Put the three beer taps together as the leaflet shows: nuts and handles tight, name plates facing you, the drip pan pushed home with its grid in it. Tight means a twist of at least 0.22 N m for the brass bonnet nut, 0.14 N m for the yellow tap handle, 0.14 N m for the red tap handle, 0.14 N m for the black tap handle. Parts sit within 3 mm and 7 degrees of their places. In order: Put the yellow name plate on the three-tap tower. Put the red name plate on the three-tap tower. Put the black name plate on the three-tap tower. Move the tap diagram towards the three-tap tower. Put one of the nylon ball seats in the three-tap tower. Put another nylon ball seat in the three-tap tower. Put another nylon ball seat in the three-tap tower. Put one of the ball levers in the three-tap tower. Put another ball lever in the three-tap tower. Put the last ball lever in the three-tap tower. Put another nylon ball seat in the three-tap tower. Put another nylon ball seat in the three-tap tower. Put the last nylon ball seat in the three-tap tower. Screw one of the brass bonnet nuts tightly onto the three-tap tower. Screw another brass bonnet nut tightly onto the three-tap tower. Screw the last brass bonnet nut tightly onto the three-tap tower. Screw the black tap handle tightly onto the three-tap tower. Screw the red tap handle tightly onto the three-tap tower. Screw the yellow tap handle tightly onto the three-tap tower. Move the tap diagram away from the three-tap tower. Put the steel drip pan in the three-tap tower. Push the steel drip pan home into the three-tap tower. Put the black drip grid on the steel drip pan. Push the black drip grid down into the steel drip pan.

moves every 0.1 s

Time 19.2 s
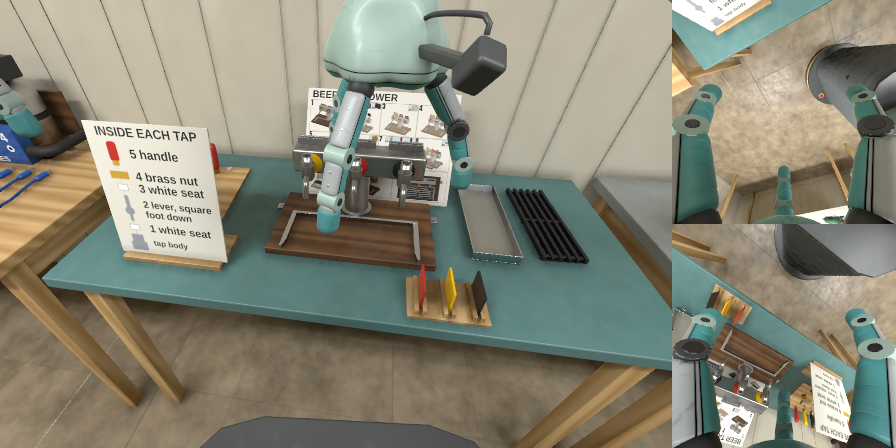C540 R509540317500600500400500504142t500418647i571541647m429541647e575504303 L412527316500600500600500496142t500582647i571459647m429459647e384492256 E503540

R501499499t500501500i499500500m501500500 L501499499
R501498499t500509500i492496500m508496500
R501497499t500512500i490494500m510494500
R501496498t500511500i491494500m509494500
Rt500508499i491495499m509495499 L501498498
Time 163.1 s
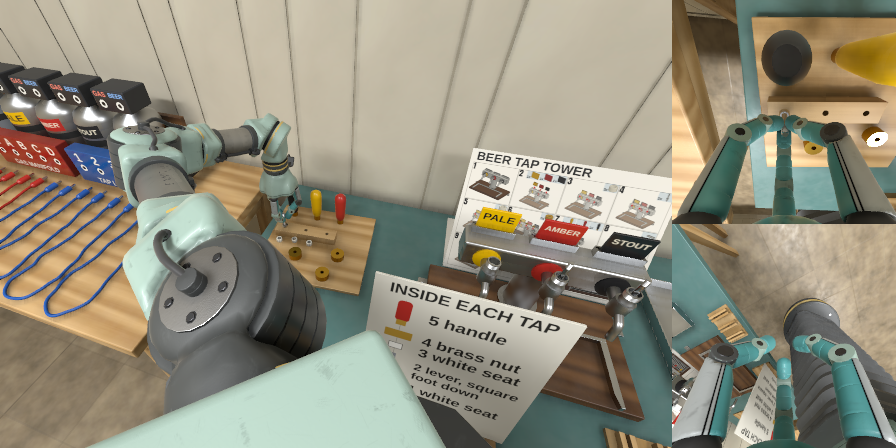C544 R612573207500600500404500473023t500480647i517510647m483510646e604528138 L463647409500600499596500529003t500510646i508496647m492495647e428567352 E567544

hold
L501498498t500494497i493504496m508505495
hold
L501498498
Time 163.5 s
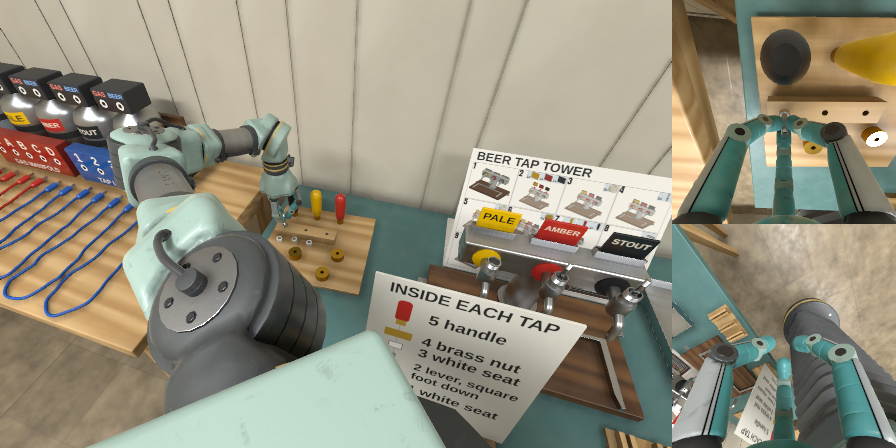C544 R612573207500600500404500473023t500480647i517510647m483510646e604528138 L464647409500600499596500529003t500510646i508496647m492495647e428567352 E567544

hold
hold
hold
L499485498
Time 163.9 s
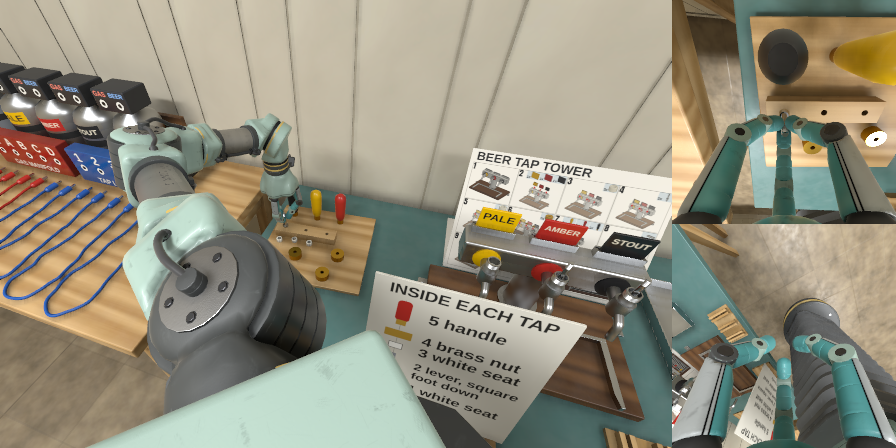C544 R612573207500600500404500473023t500480647i517510647m483510646e604528138 L464647409500600499596500529003t500510646i508495647m492495647e428567352 E567544

L500474497501502499500
L504467491506511495500e481498486
L510471483511521491500e471505475
L516481474516531489500e464515464
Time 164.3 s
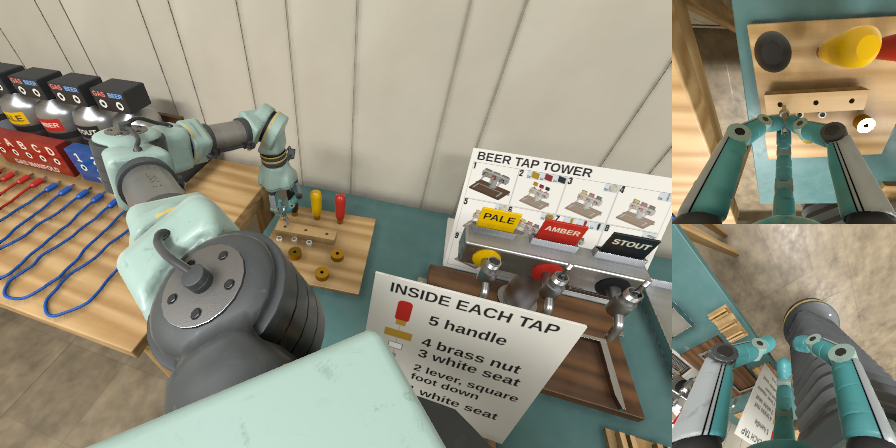C544 R612573207500600500404500473023t500480647i517510647m483510646e603527138 L465639407504600504598495520003t500510646i508496647m492495647e423566348 E567544

L520492469519535488500e465521460
L522500468520534490500t500493497i492506495m509506495
L521505470518530491500t500492496i491506494m510507494
L516504479513520494500i490506494m511507494
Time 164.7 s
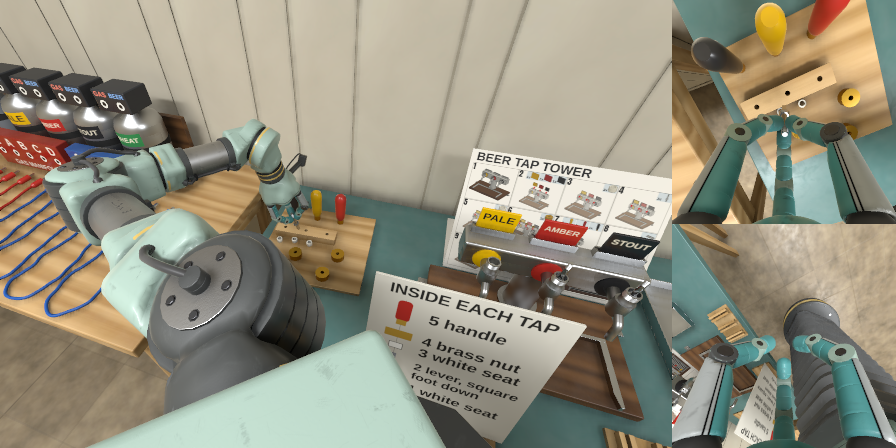C544 R612573207500600500404500473023t500480647i517510647m483510646e604528139 L472639399519596520597485482003t500510646i508496646m492495647e413572336 E567544

hold
L503500495t500494497i494504497m507505496
hold
hold
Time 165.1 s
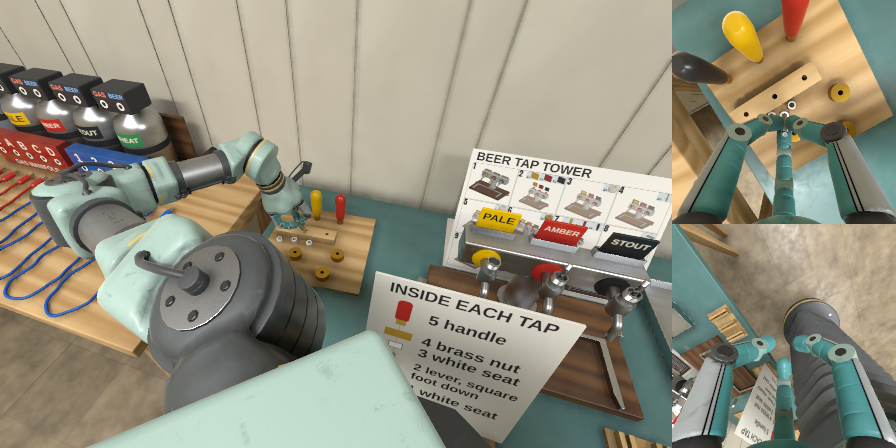C544 R612573207500600500404500473023t500480647i517510647m483510646e604528139 L475640396524594524594483472003t500510646i508496647m492495647e411574333 E567544

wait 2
Li493505496
L499499499
Lt500493497i492505495m508505495
hold
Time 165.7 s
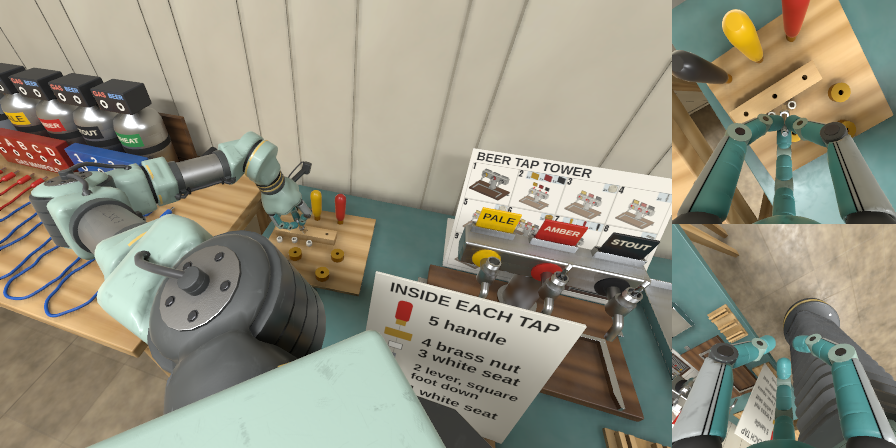C544 R612573207500600500404500473023t500480647i517510647m483510646e604528139 L474640396524594524594483472003t500511647i508496647m492495647e411574332 E567544

L499498499
hold
hold
L502502501494495504500
L505507503489490507500
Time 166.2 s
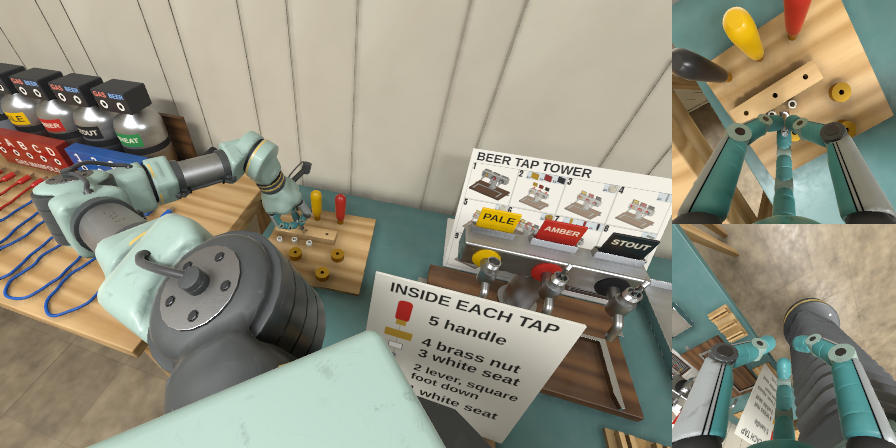C544 R612573207500600500404500473023t500480647i517510647m483510646e604528139 L474640396522595522595484475003t500511647i508496647m492495647e411574333 E567544

L506513504488490507500e522495528
L504518502e517501519
L504516498497496502500
L505511494i494504497m507505496
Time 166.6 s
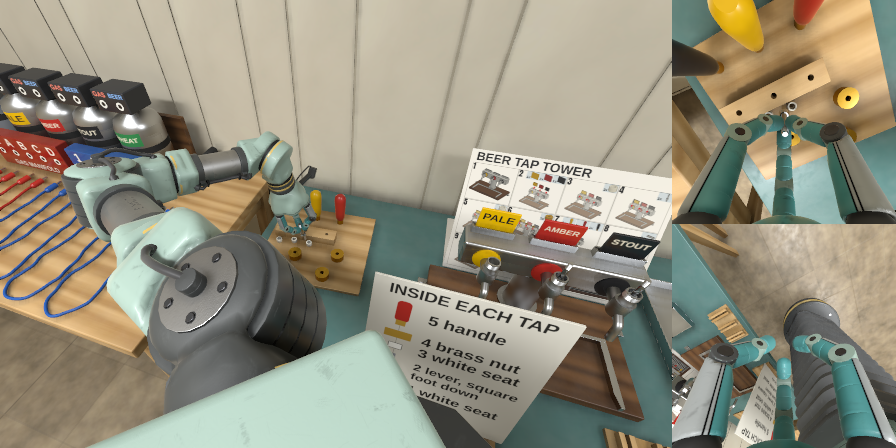C544 R612573207500600500404500473023t500480647i517510647m483510646e603528138 L476646397516598515598487484003t500511647i508496647m492495647e416573340 E567544

L507505491
L509501489500500500500
L510499489
L511498489
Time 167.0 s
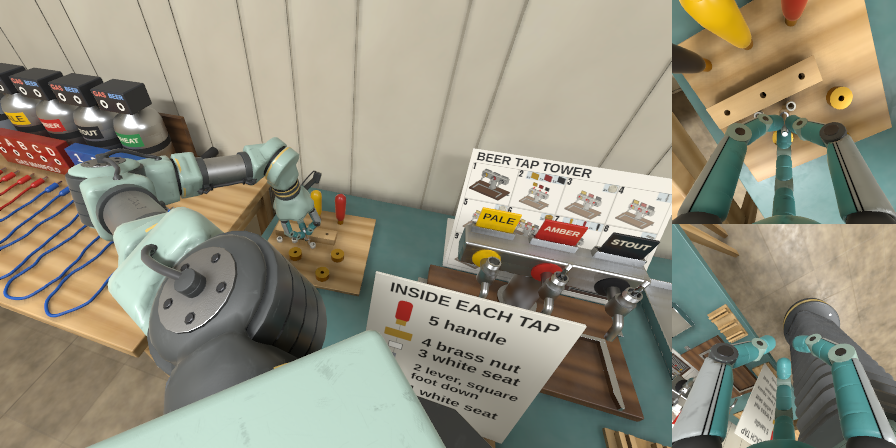C544 R612573207500600500404500473023t500480647i517510647m483510646e604528138 L479647394515598515598487484003t500510647i508496647m492495647e417573341 E567544

L511498489
L511498488
L511498488e503504502
L510498489e503504502
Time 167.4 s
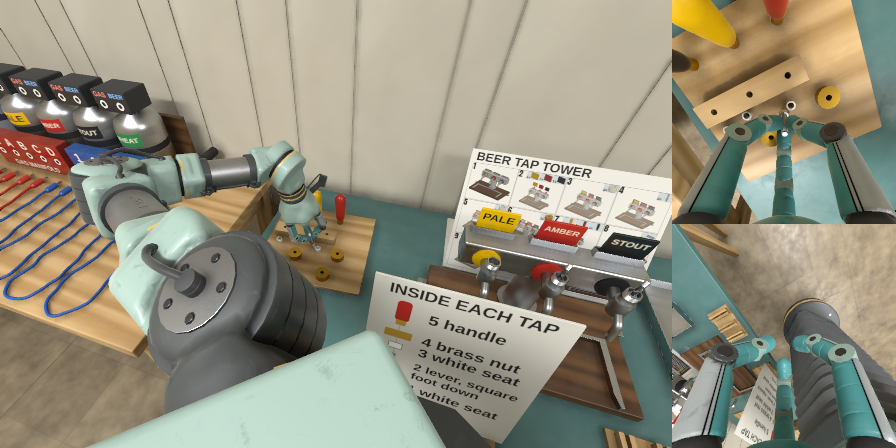C544 R612573207500600500404500473023t500480647i517510647m483510646e604528138 L482647391515598515598487484003t500510647i508496647m492495647e418573341 E567544

L507493492
L503488496
L501479499
L499475499
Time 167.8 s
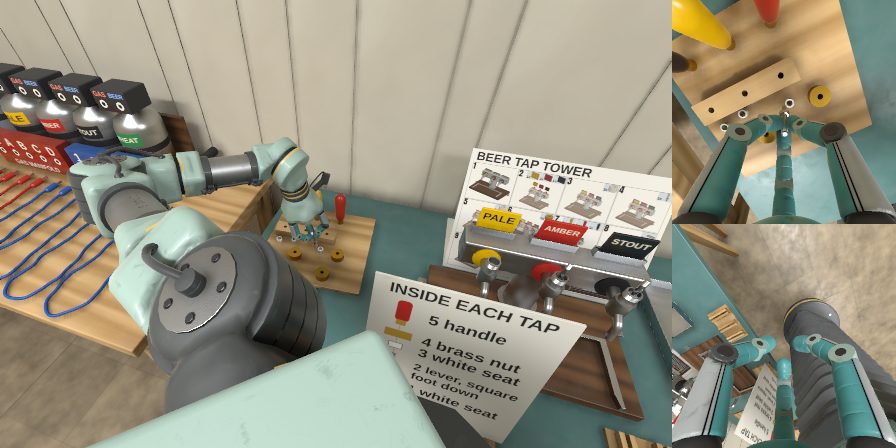C544 R612573207500600500404500473023t500480647i517510647m483510646e604528138 L484643389515598515598487484003t500510647i508496647m492495647e418573341 E567544

L499478499
hold
hold
hold
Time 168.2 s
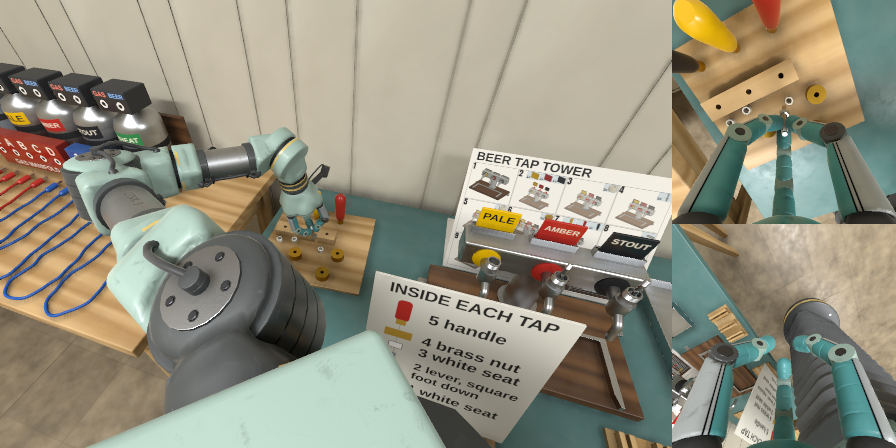C544 R612573207500600500404500473023t500480647i517510647m483510646e604528139 L484639389515598515598487484003t500510647i508496647m492495647e417571341 E567544

hold
L488498506500507504500
L476498514500515508500e502488505
L461497522499525514500e504479509
L454497527498531516500e507476512
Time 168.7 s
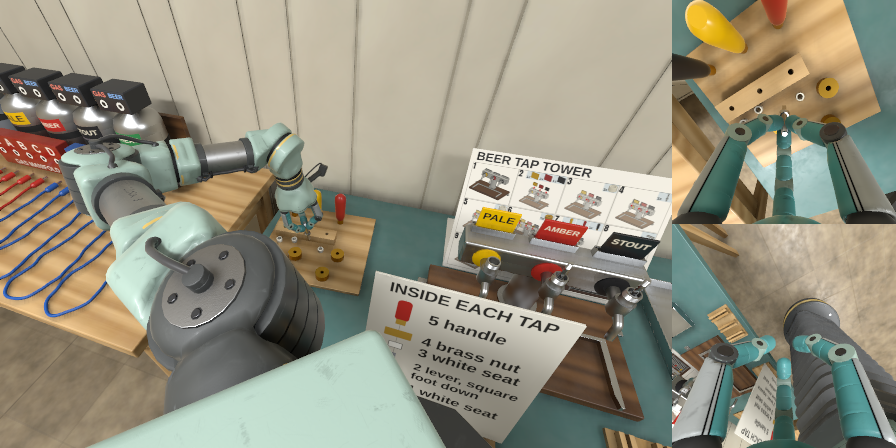C544 R612573207500600500404500473023t500480647i517510647m483510646e604528139 L478639393510599513596493472003t500510647i508496647m492495647e417568342 E567544

L455497526497530516500i493505496m507506496e508477512
L462497522497525513500t500492496i492506495m508506495
L475497513498516508500t500491495i491506494m509507494
L487498506
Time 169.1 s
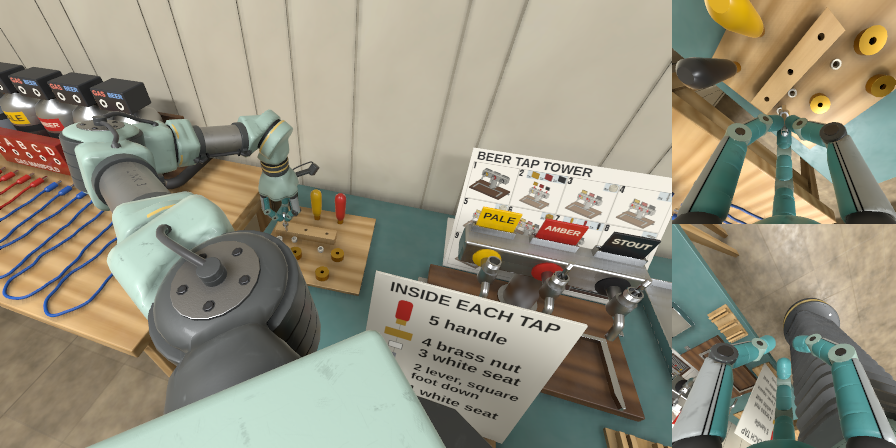C544 R612573207500600500404500473023t500480647i517510647m483510646e604527138 L465638400499600508584505445003t500510646i508496647m492495647e419561345 E567544

hold
Lt500493497i493505496m508506496
Lt500494497i494504496m507505496
hold
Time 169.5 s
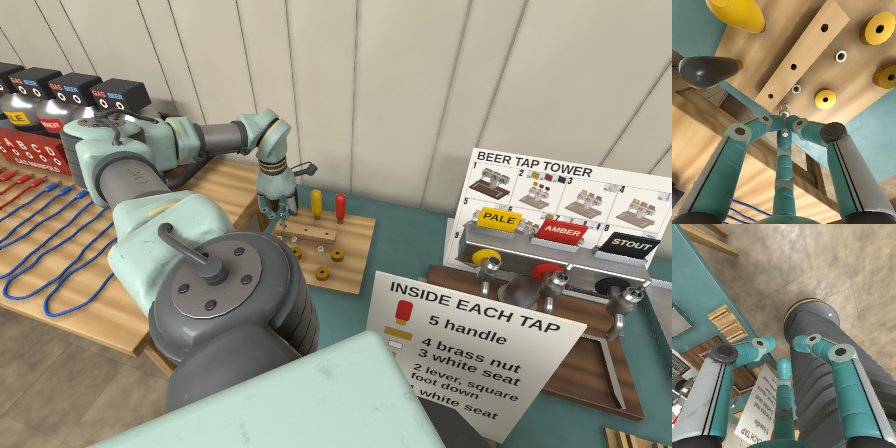C544 R612573207500600500404500473023t500480647i517510647m483510646e604527138 L464638401498600508582506443003t500510646i508496647m491495647e420561346 E567544

L499503498500501501500
L499510498500503502500
L499517497501504502500
L499521497
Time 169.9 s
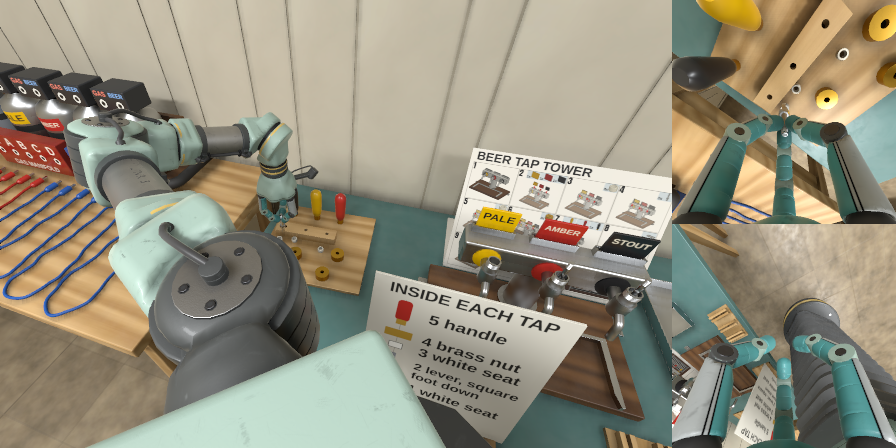C544 R612573207500600500404500473023t500480647i517510647m483510646e604527138 L464641401496600508581508441003t500510646i508496646m492495647e420561346 E567544

L497518497
L493511497e499507498
L489504496
L487500494
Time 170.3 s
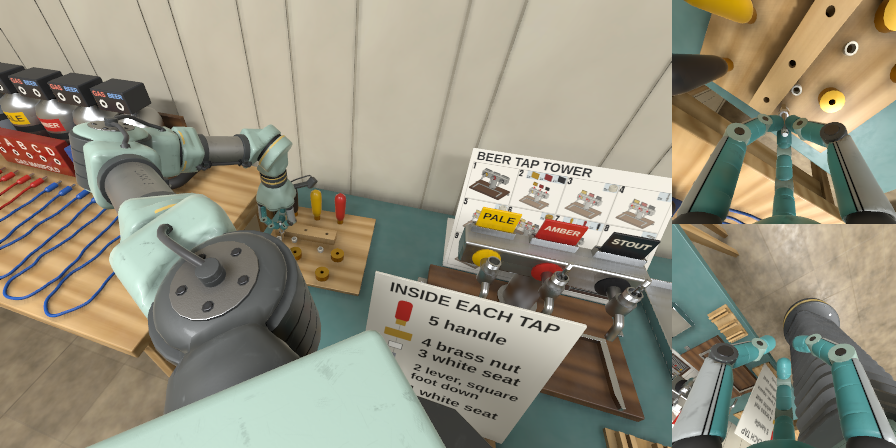C544 R612573207500600500404500473023t500480647i517510647m483510646e604527138 L463646400496600509580508440003t500510646i508496646m492495647e420563346 E567544

L489496495
L494490496
L498483498
L500476499
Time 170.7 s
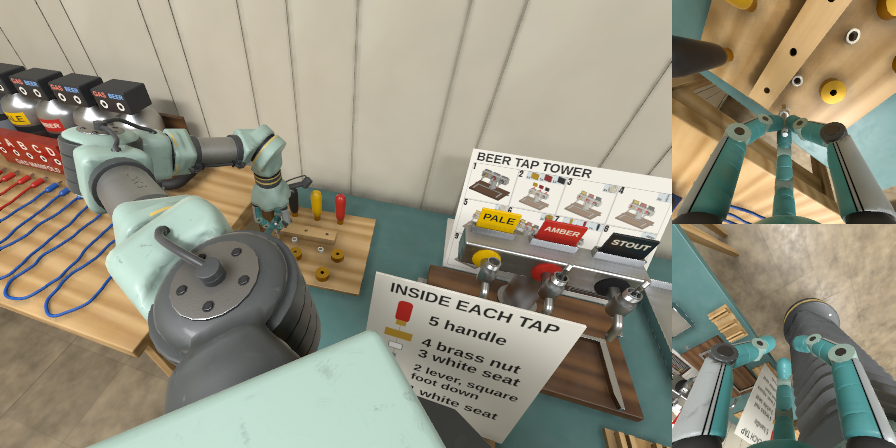C544 R612573207500600500404500473023t500480647i517510647m483510646e604528138 L460645399496600509580508440003t500510646i508496646m492495647e418562344 E567544

L500476499
L500482499
hold
hold
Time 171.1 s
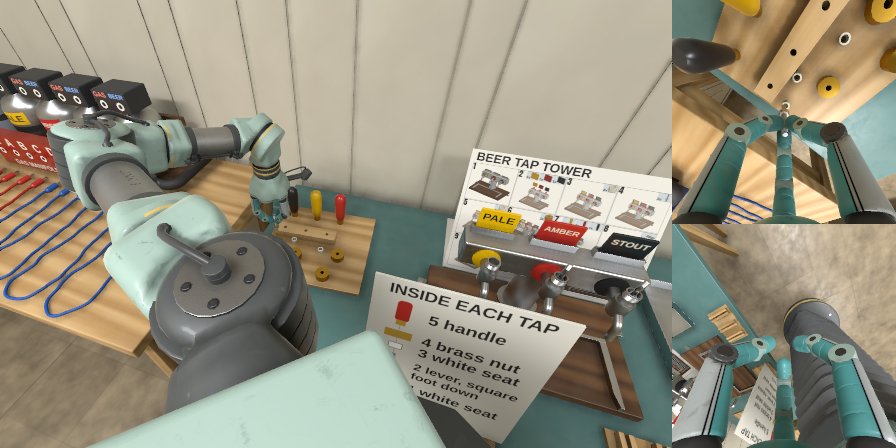C544 R612573207500600500404500473023t500480647i517510647m483510646e604528138 L460639399496600509580508440003t500510646i508496646m492495647e417560343 E567544

hold
hold
L508499496504505500500
L517500493508510501500t500493496i494504497e498503498
L528500489514516502500e497504497
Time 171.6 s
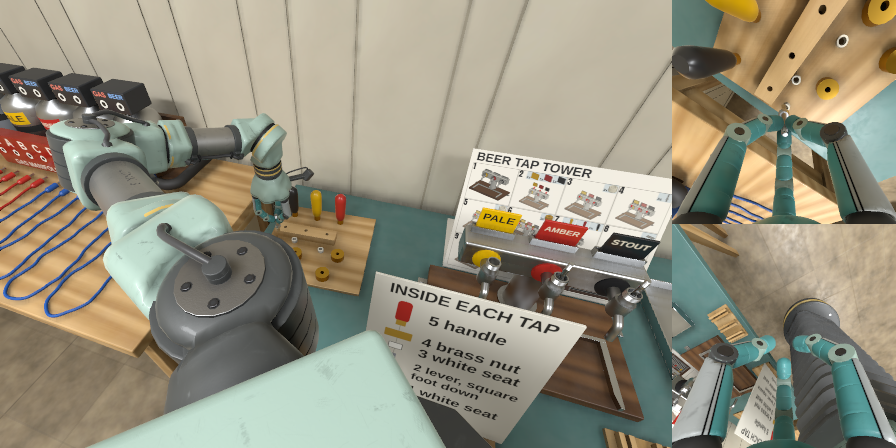C544 R612573207500600500404500473023t500480647i517510647m483510646e604528138 L461639399496599510579509439003t500510646i508496646m492495647e417560343 E567544

L534500488517519503500e499504499
L534499488516519503500
L528500490513515502500
L518499493508510501500
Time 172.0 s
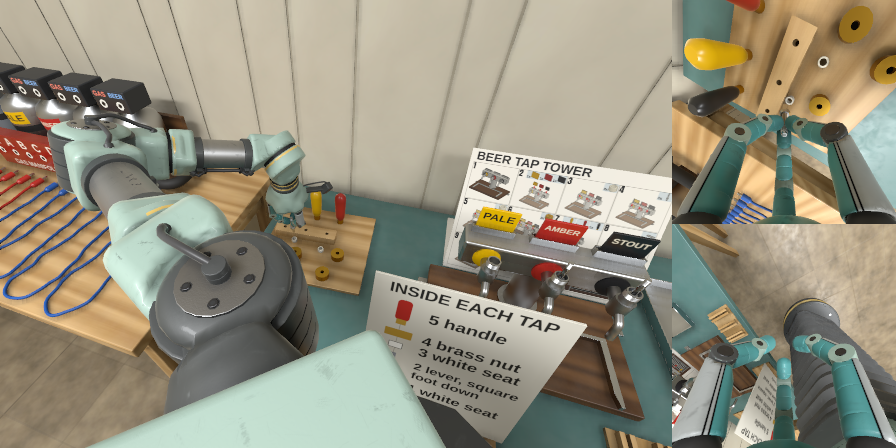C544 R612573207500600500404500473023t500480647i517510647m483510646e604527139 L472639396497596529563524427003t500510646i508496647m492495647e417560343 E567544

L509499495
L503498497502502500500
hold
hold
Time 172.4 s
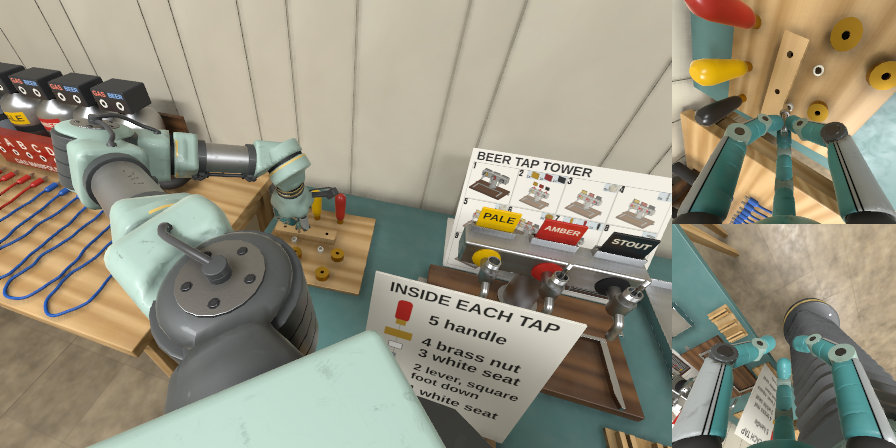C544 R612573207500600500404500473023t500480647i517510647m483510646e604527138 L474639395498594533560527425003t500510646i508496647m492495647e417560344 E567544

hold
L499506499502498501500
L499513498504497502500
L500519498
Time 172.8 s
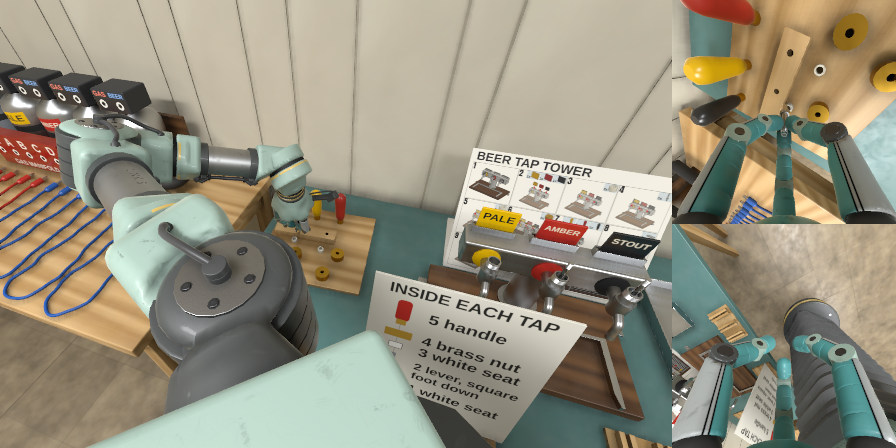C544 R612573207500600500404500473023t500480647i517510647m483510646e604527139 L474642395496594535561530427003t500510646i508496647m492495647e418560344 E567544

L499520498e511498510
L496515499
L492509498
L489503498
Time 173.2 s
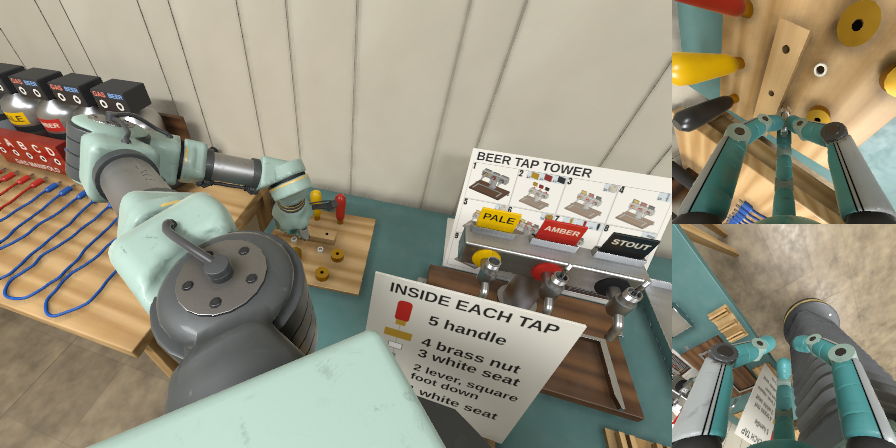C544 R612573207500600500404500473023t500480647i517510647m483510646e603528138 L473647395495593536561531428003t500510646i508496647m492495647e420560346 E567544

L487500498
L486499498
L486498498
L486498498
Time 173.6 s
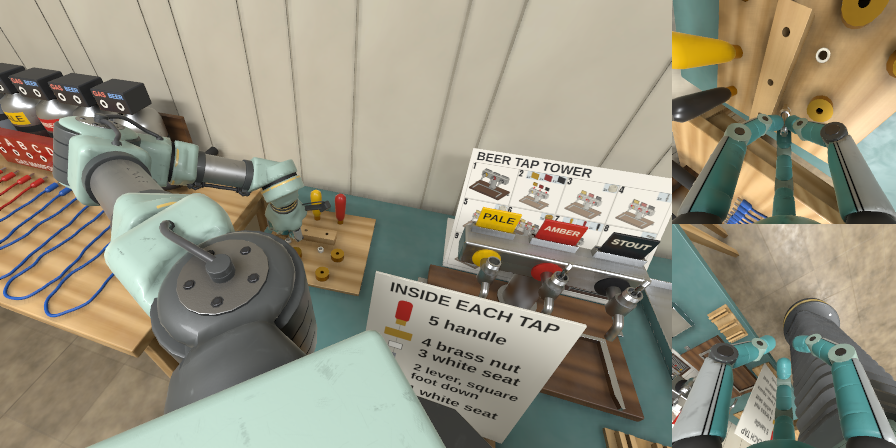C544 R612573207500600500404500473023t500480647i517510647m483510646e604528138 L469647395495593536561531427003t500510646i508496647m492495647e417560344 E567544

L487497499
L492492499
L498485499
L501478498e497495497
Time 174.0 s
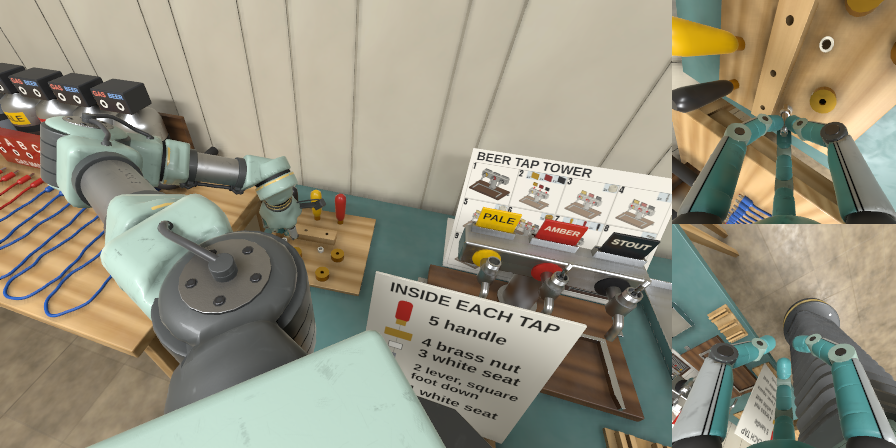C544 R612573207500600500404500473023t500480647i517510647m483510646e604528138 L467645395495593536561531427003t500510646i508496647m492495647e415559342 E567544

L501475499e496495496
L500480499
hold
hold
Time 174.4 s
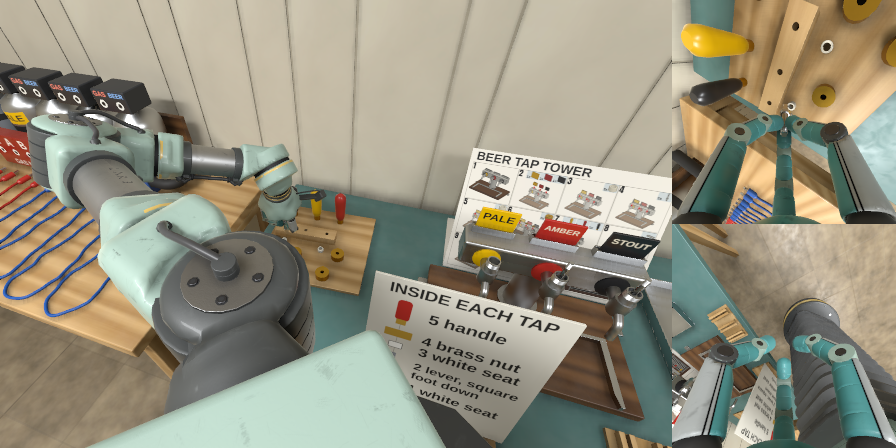C544 R612573207500600500404500473023t500480647i517510647m483510646e604527139 L467640395495593536561531427003t500510646i508496647m492495647e414557340 E567544

hold
hold
L495498504495491496500
L490497509489482491500
L486496514484473487500
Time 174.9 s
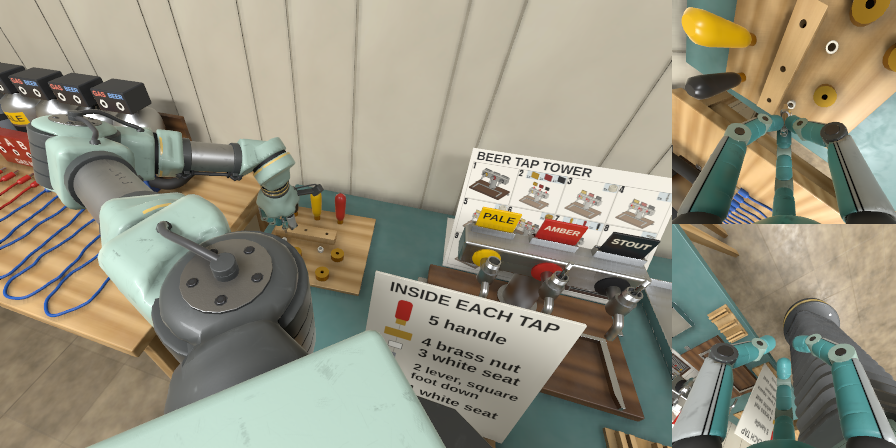C544 R612573207500600500404500473023t500480647i517510647m483510646e604527139 L465639396496596529570523433003t500510646i508496647m492495647e414557340 E567544

L485495516481468486500e506508506
L486496516481468487500e510509510
L488496514482472490500e512508512
L491496509488481493500t500494498m508506495
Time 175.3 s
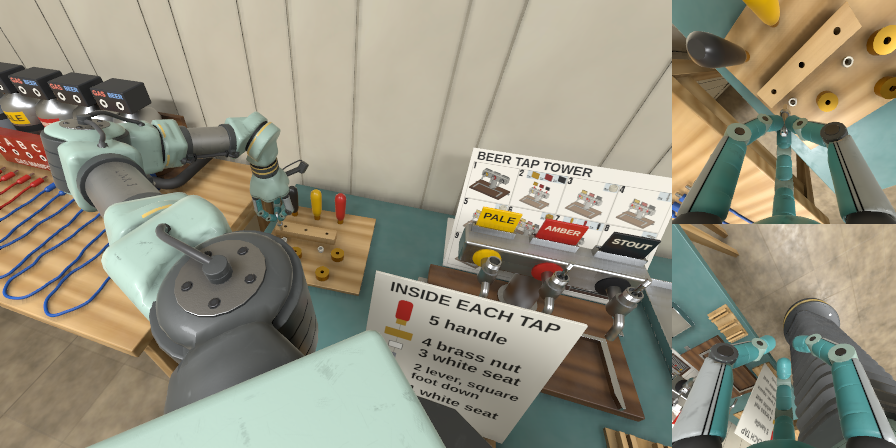C544 R612573207500600500404500473023t500480647i517510647m483510646e604527138 L461639401503600509590501457003t500510646i508496647m492495647e416559342 E567544

hold
L498497501498496499500
hold
hold
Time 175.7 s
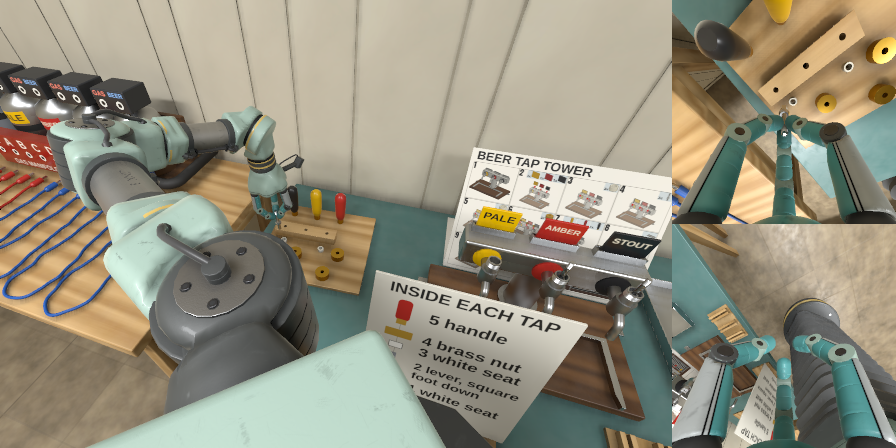C544 R612573207500600500404500473023t500480647i517510647m483510646e604527138 L460638402505600506593498463003t500510647i508496647m492495647e417560344 E567544

Lt500493496
L499503499500501499500i493505496m509506495
L498511499499502496500
L498517498499503495500t500493496m509506494
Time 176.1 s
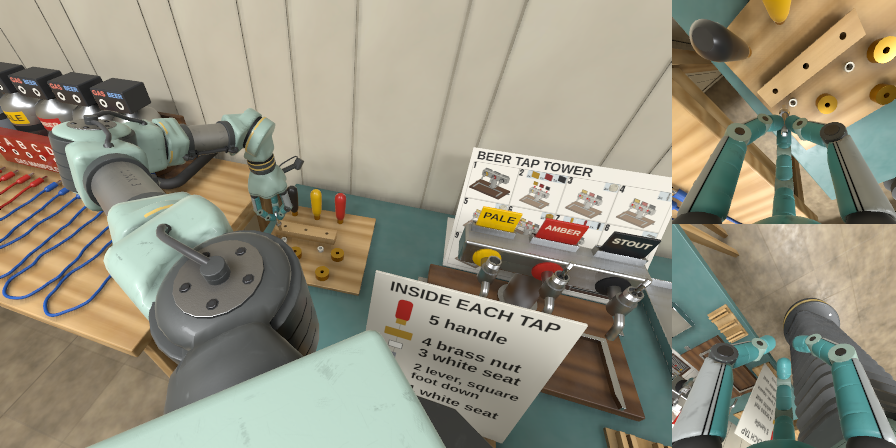C544 R612573207500600500404500473023t500480647i517510647m483510646e603527138 L460640402506600505592496462003t500510646i508496647m492495647e417560344 E567544

L499520497t500492496i492505496
L501517495
L504510492
L506504489i492505495m509507494
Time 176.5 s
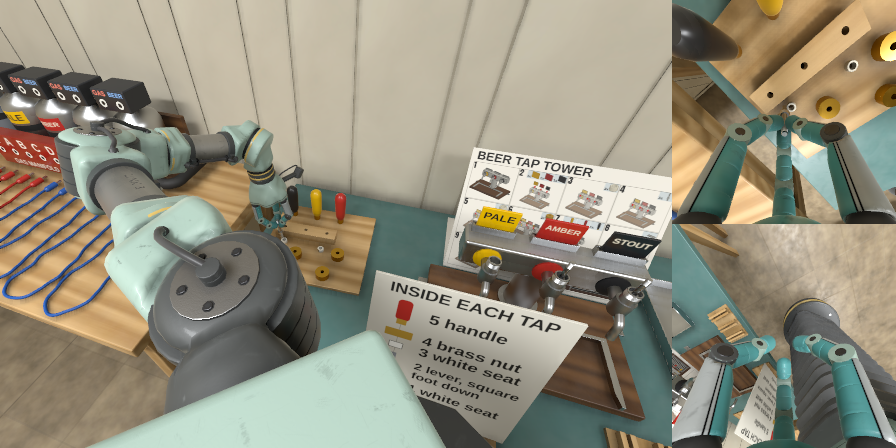C544 R612573207500600500404500473023t500480647i517510647m483510646e604527138 L461646400509600504592494460003t500510646i508496647m492495647e418563343 E567544

L507500486
L506496488
L503491493e498500498
L501483497e497497497
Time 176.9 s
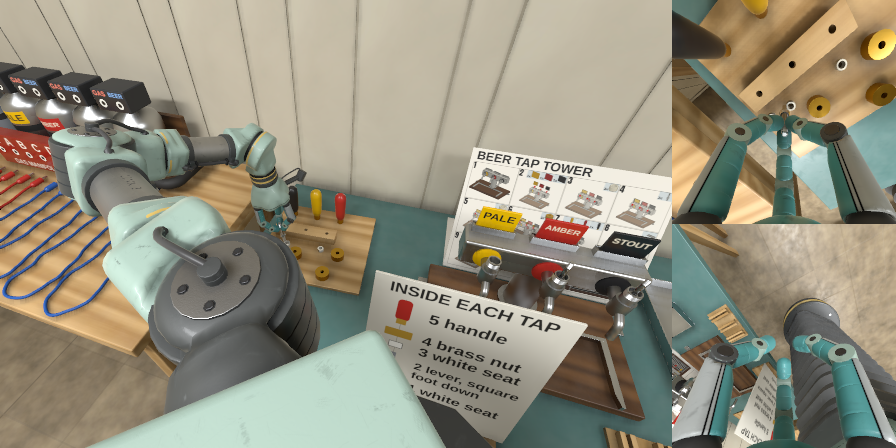C544 R612573207500600500404500473023t500480647i517510647m483510646e604527138 L463645397509600505592494460003t500510646i508496647m492496647e417562342 E567544

L500475499e496495496
L499475499
L499482499
hold
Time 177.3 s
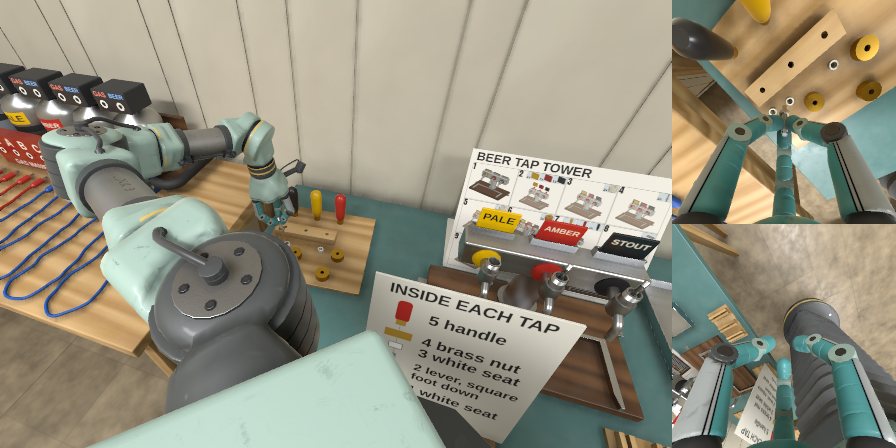C544 R612573207500600500404500473023t500480647i517510647m483510646e604528138 L463639397509599505592494460003t500510646i508496647m492496647e415561341 E567544

L500496499
hold
hold
hold
L511492492500498500500
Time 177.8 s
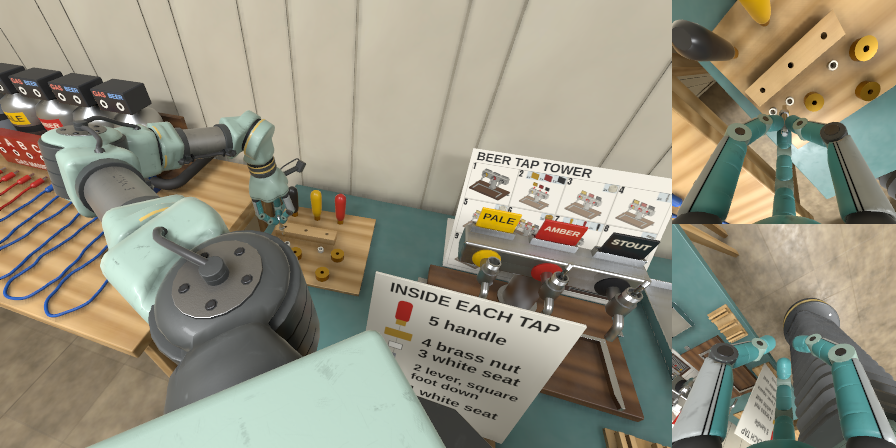C544 R612573207500600500404500473023t500480647i517510647m483510646e604528138 L463639397509599504592494460003t500510646i508496647m492496647e415561341 E567544

L524485486500497500500
L540476478499494501500
L550471473499491501500e512494513
L556468469498489501500e518495518
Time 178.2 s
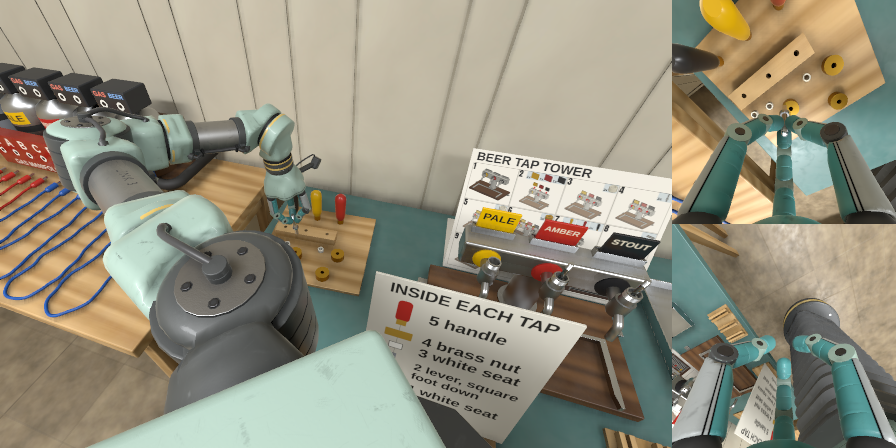C544 R612573207500600500404500473023t500480647i517510647m483510646e604528138 L475632391508600504594494467003t500510646i508496647m492496647e417559343 E567544

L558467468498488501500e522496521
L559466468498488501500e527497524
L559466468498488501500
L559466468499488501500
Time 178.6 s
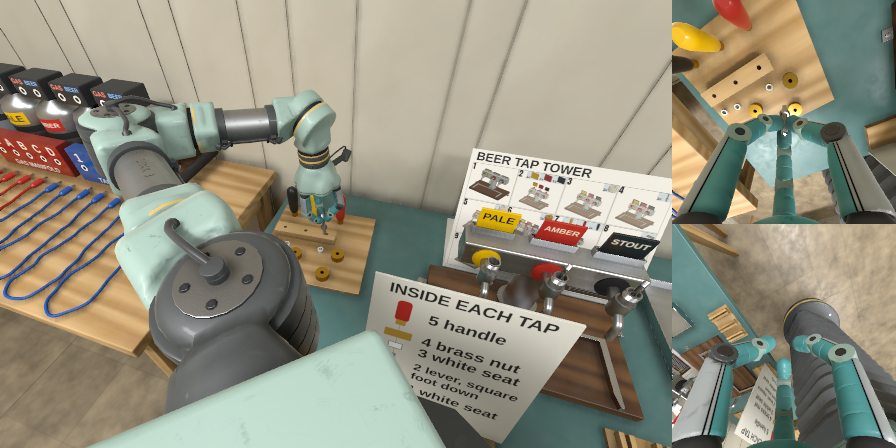C544 R612573207500600500404500473023t500480647i517510647m483510646e604528138 L494622382506600503598495480003t500510646i508496647m492496647e424558350 E567544

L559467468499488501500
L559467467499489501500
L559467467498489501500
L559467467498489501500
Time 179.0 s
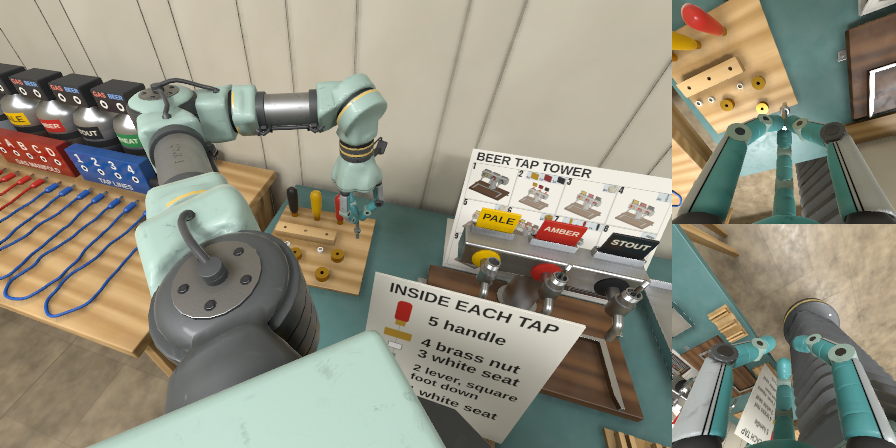C544 R612574207500600500404500473023t500480647i517510647m483510646e603528138 L512612372505600503600496492000t500508645i507497646m494497645e438556360 E567544

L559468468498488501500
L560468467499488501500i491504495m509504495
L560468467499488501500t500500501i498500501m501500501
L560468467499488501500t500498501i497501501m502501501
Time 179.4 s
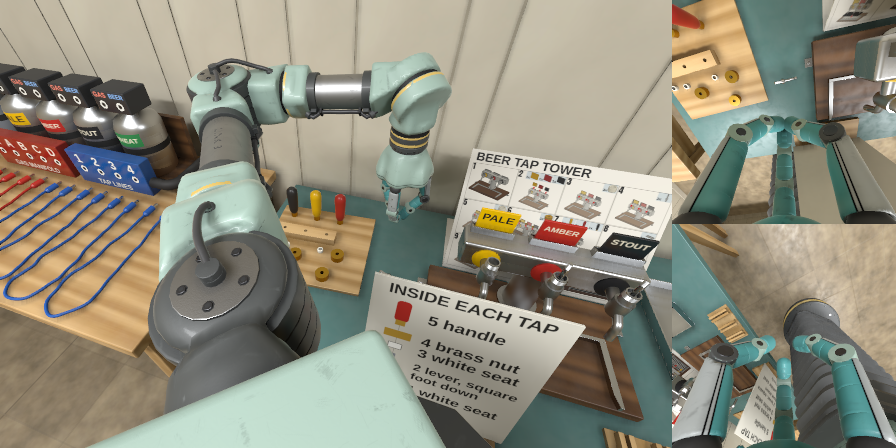C544 R612574207500600500404500473023t500480647i517510647m483510646e603528138 L531603362503600502600497505000t500509646i507497647m493497646e457552368 E567544

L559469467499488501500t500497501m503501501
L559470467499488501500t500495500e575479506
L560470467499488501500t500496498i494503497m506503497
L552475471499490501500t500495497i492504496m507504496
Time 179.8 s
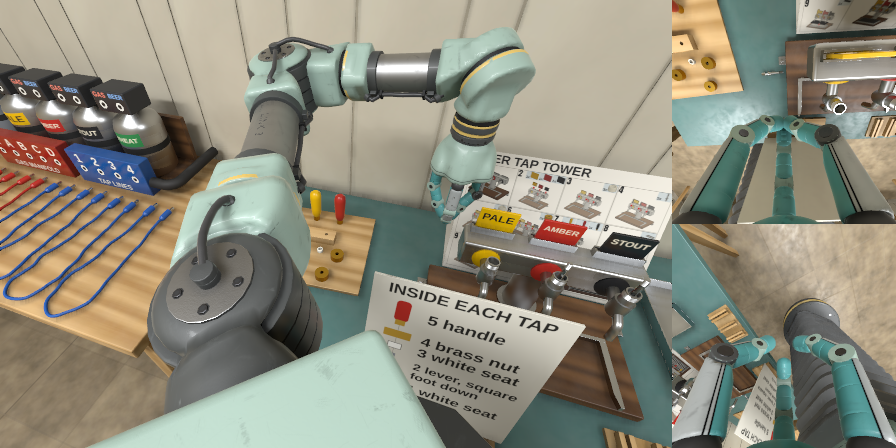C544 R611573207500600500404500473023t500480647i517510647m483510646e603528138 L548594354501600501599498517000t500508648i507496648m493496648e480545371 E567544

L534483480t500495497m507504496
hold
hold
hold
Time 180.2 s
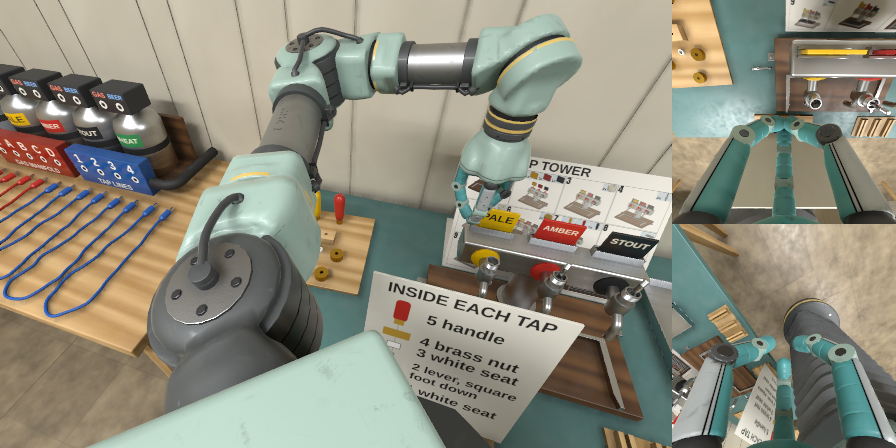C544 R611573207500600500404500473023t500480647i517510647m483510646e603528138 L557590349501600501597499522000t500508647i506497648m494497648e490542370 E567544

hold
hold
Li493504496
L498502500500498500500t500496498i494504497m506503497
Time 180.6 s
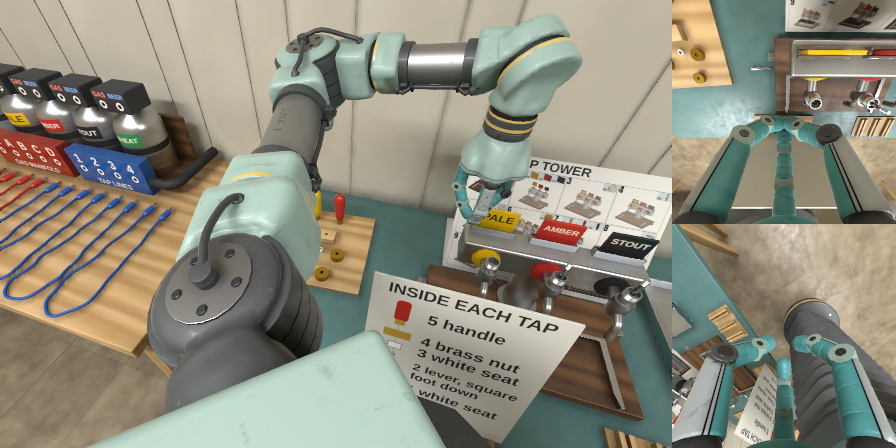C544 R611573207500600500404500473023t500480647i517510647m483510646e603528138 L557590349501600501598499522000t500508647i506497648m494497648e490542370 E567544

L494513503500493500500t500503499i501500498m499499498
L488527507500487501500t500513500i511494499m489494499
L483543511501478502500t500517500i516490499m484491499
L479553513501472502500t500515500i515491500m485491500
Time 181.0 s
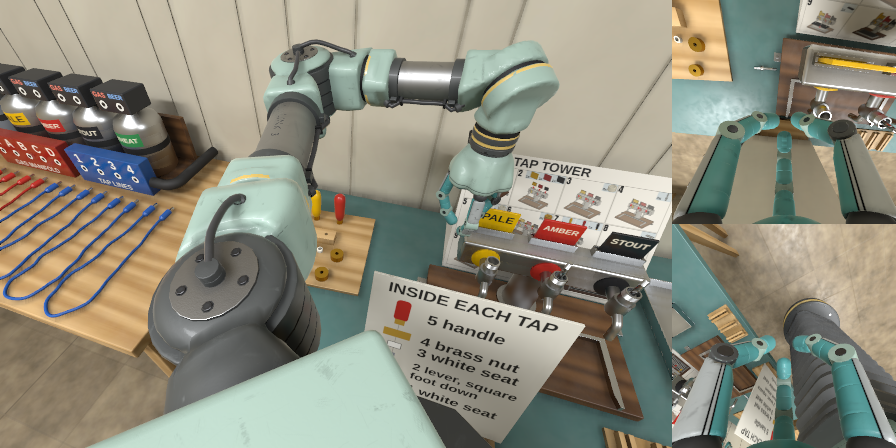C544 R611573207500600500404500473023t500480647i517510647m483510646e603528138 L553599351499600501593500537023t500521647i516491647m484491646e487546371 E567544

L478559514501468503500i509494500m491494500
L477561515501466502500
L477562514502465503500
L478563514502465502500
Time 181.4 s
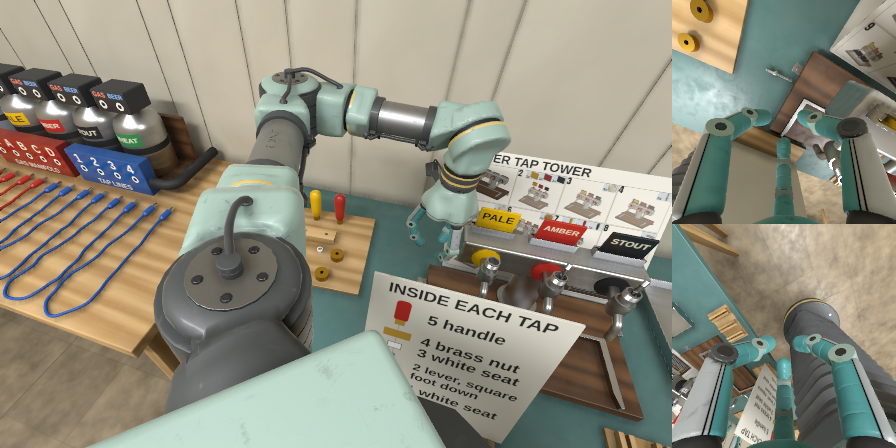C544 R611573207500600500404500473023t500480647i517510647m483510646e603528138 L547619356496600501573502568036t500526647i522487647m478487646e481555371 E567544

L479563513503466502500
L481563512503466502500
L482563511503466502500
L485560509503468502500
